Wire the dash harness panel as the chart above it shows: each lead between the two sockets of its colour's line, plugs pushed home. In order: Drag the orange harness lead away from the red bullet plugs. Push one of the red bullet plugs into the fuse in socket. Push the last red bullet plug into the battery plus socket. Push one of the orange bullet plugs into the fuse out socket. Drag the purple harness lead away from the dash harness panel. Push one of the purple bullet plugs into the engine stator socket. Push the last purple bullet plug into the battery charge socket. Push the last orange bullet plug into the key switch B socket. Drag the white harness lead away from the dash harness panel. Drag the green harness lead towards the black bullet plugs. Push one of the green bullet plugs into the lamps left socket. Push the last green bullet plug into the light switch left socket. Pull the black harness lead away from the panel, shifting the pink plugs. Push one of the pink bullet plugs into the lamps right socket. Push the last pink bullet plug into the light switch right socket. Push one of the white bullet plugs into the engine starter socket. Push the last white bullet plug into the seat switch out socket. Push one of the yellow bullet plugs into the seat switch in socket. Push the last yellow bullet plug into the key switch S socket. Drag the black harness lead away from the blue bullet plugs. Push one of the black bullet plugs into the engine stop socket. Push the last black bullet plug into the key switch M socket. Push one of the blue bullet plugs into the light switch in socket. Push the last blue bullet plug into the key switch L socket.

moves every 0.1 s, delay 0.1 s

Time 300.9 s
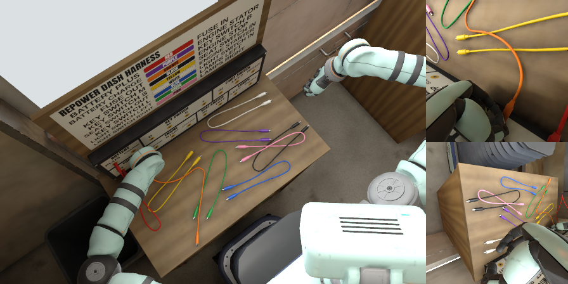C572 R570727369491577564445549432011t514523590i515556591m505537562e650672328 L439758315430570515432442455000t515467589i517460590m505462552e436692233

hold
Lt502488491i503509491
Lt501495496i502502497m500501503
Lt499507501i499489501m500503505
Lt499513502i498482503m500502507
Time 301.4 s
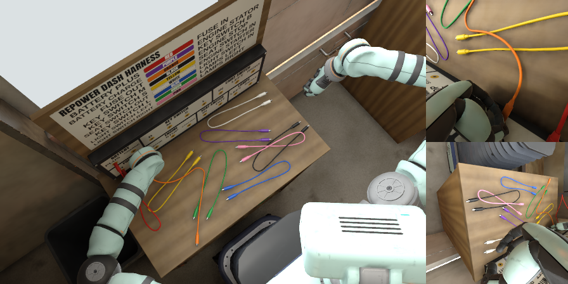C572 R570727369491577564445549432011t514523590i515556591m505537562e650672328 L439758315430570515432441455000t515467588i517459589m505462553e436692232

Lt499513502i496483503m500500507
Lm500499505
Lt500503500i498497500
Li499500500
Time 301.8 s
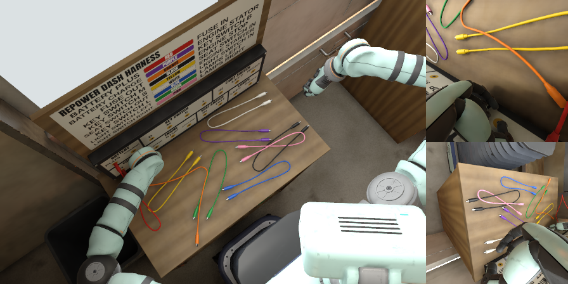C572 R570726369491577564446550432011t514523590i515556591m505537562e650672327 L439759315430570515432441455014t514479590i516442592m505464561e436692232

Lt500499500i499501500
Li500502500
hold
Li500501500
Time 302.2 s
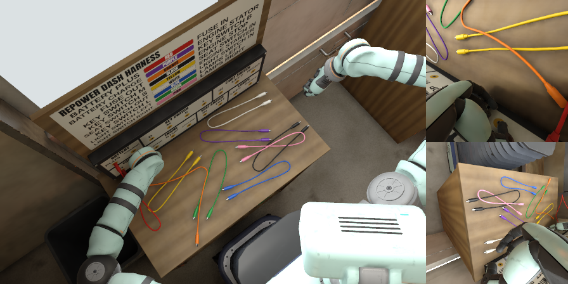C572 R570726369491577564445550432011t514523590i515556591m505537562e650672327 L439759315430570515432441455014t514479590i515442591m505463562e436692232

Lt500499500
Lt500498501i500501500
hold
hold
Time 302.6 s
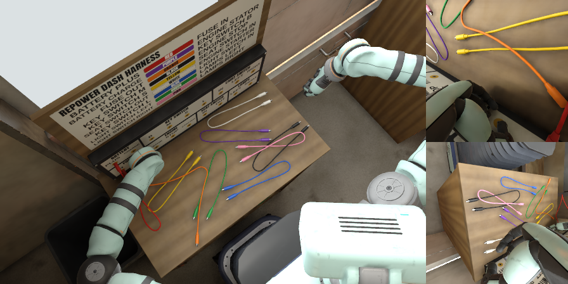C572 R570726369491577564445549432011t514523590i515556591m505537562e650672327 L439759315430570515432442455012t514478590i515443591m505463562e436692232

hold
hold
hold
hold
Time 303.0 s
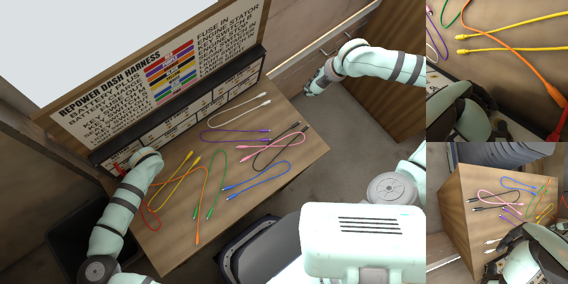C572 R570726369491577564445549432011t514523590i515556591m505537562e650672327 L439759315430570515432442455011t514477591i515444591m505463562e436692232

hold
L501499498501499500500
L502499497501498501500
L502498496501498501500
L502498497501498501500
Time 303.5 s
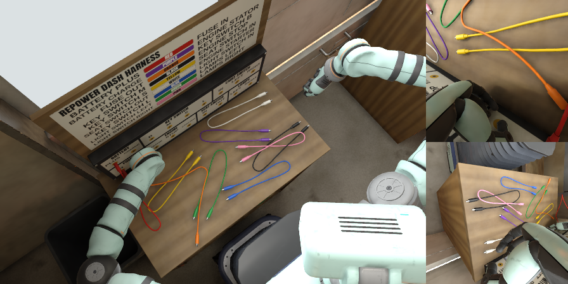C572 R570727369491577564445549432011t514523590i515556591m505537562e650672327 L439759314429569514433441454010t514477591i515444591m505463562e436692232

hold
L500499498
hold
hold
hold
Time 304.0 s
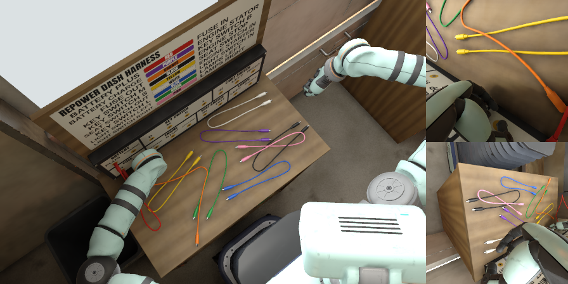C572 R570727369491577564445549432011t514523590i515556591m505537562e650672327 L440759314428569514435441452010t514477591i515444591m505463562e435692232

hold
Lt500496499i500505500
hold
Lt500497500i500505500
Lt500498500i500505500
Li500505500
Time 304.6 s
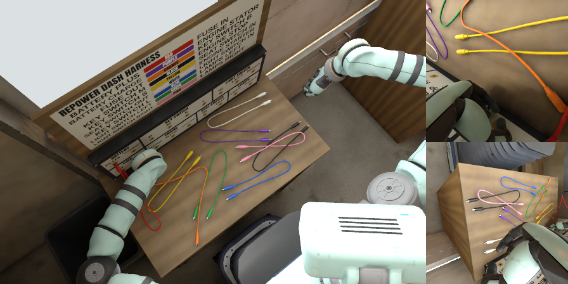C572 R570726369491577564445549432011t514523590i515556591m505537562e650672327 L440759314428569514435441452005t514473590i515449592m505463562e435692232

Lt500498500i500505500
Lt500498500i501505500
Lt500497500i501505500
Lt500496500
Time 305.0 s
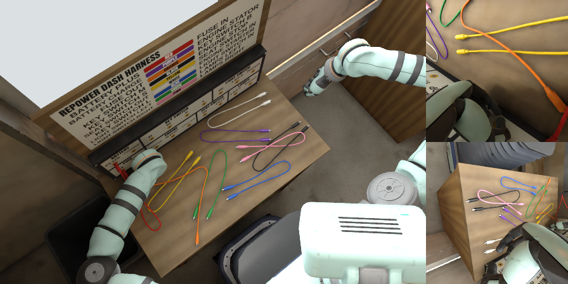C572 R570726369491577564445549432011t514523590i515556591m505537562e650672327 L440759314428569514435441452000t515471590i516455592m506463562e435692232

Lt500496500
Lt500496500
Lt500496500
Lt500495500
Lt500498498i500503498m500500499
Lm500500498
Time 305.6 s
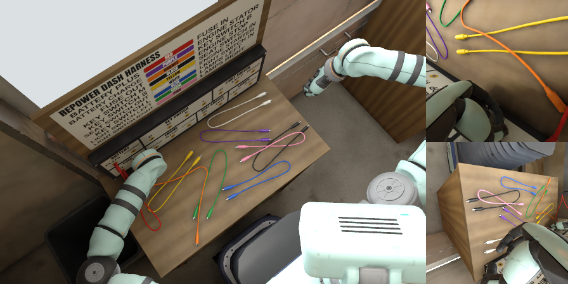C572 R570726369491577564445549432011t514523590i515556591m505537562e650672327 L440759314428569514435441452000t514466591i516457592m505463562e435692232

L502498498t501499498m500500497
L505496498t501498499m500500497
L507494498
L508493498m500500498
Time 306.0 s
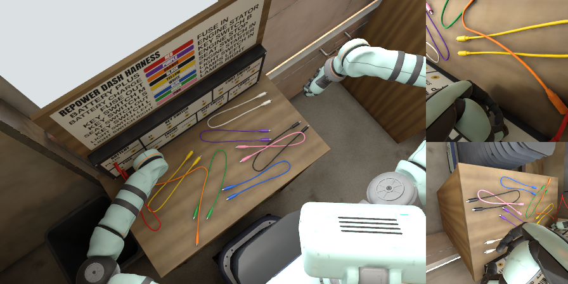C572 R570726369491577564445550432011t514523590i515556591m505537562e650672327 L441758314428568514435441452000t515467590i516458592m506463559e435692232

L508493498
L508493499
L507492501
L506492502
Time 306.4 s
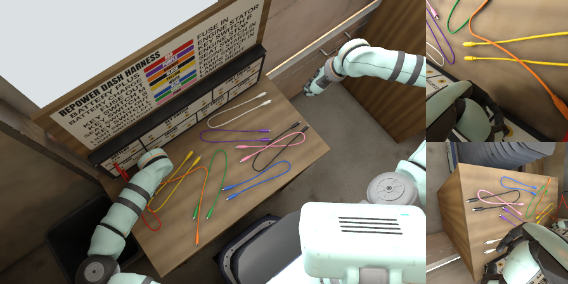C572 R570726369491577564445550432011t514523590i515556591m505537562e650672327 L445755313428569514435441452000t515467590i516458592m506463557e436690233

L505494502
hold
Lt500498499
Li500502499
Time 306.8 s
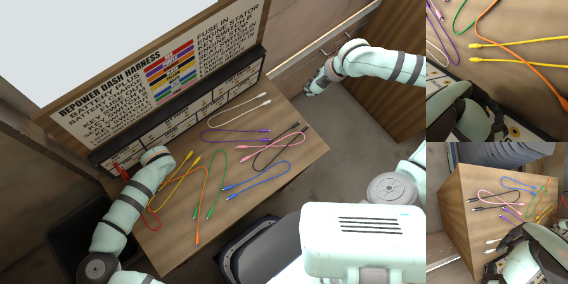C572 R570727369491577564445549432011t514523590i515556591m505537562e650672327 L446754315428569514435441452000t514467590i516458592m506463557e436689234

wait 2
L504495496i500501499
L510491494t500502499i500498499m500500501
L519486491501500499500t500507501i499491500m500500502
L527482489501499496500t500511501i498487500
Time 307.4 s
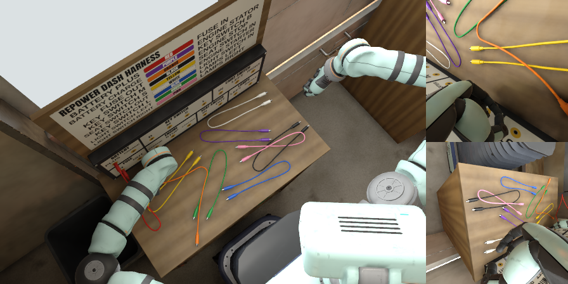C572 R570727369491577564445549432011t514523590i515556591m505537562e650672327 L448752313428569514435441452000t514467590i516457591m506463558e436688234

L534483489503496486500i498488501m500500502
L539487491505494476500
L540492493505494470500t500502499m500500503
L538494494505495468500
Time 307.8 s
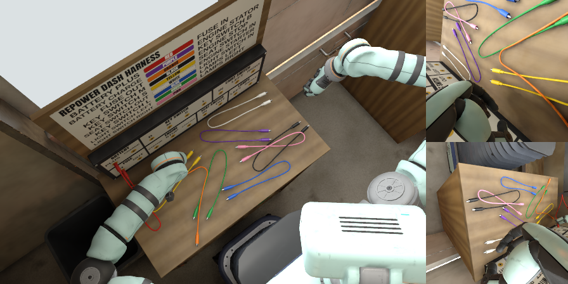C572 R570727369491577564445549432011t514523590i515556591m505537562e650672327 L463746309442581514427457446011t514477591i514444592m506463560e435685231

L537495495504497468500
L534497495504499470500i500501499
L525507496504499477500i500501500
L516516497503500485500
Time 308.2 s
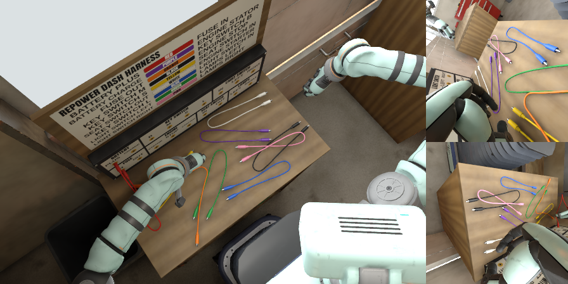C572 R570727369491577563445549432011t514523590i515556591m505537562e650672327 L481745308483597517419496441012t514477590i514443592m506463562e433692225

L508517498501500493500
L503512499
L501506499500500499500
hold
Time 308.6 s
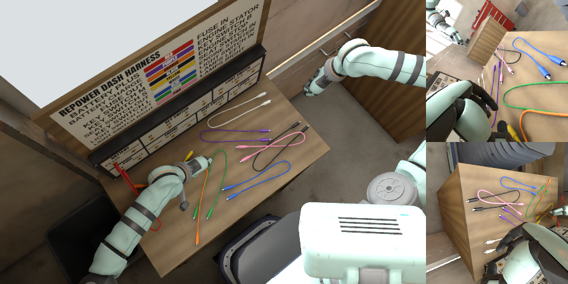C572 R570726369491577564446549432011t514523590i515556591m505537562e650672327 L486752307496598519420508441011t514477590i514444592m506463562e433700223

hold
hold
Lt503498501i500497501m499500501
Lt521488502i499486507m499501513
Lt536473496i502458504m498476538
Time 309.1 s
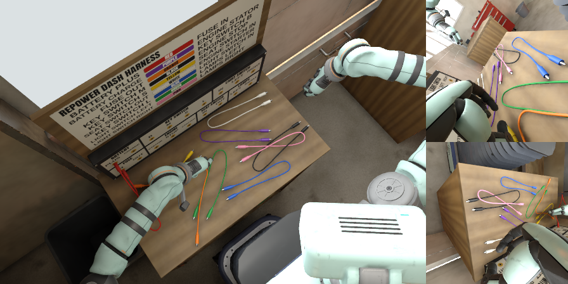C572 R570726369491577564445550432011t514523590i515556591m505537562e650672327 L486752307497598519420509441011t515477590i514444592m505463562e433700223

Lt538458485i507444491m498432537
Lt521451474i506456487m499414513
Lt498457473i507477487m500432490
Lt490474482i504492493
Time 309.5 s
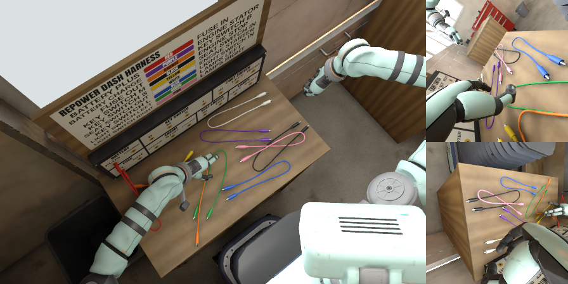C572 R570726369491577564445549432011t514523590i515556591m505537562e650672327 L486752307497598519420509441029t558440580i519390590m503407606e433700223

Lt491489493i501500500m500492494
Lt497504503i495518514m500516509
Lt495518510i492545523m500557512
Lt486530510i494568517m501581485
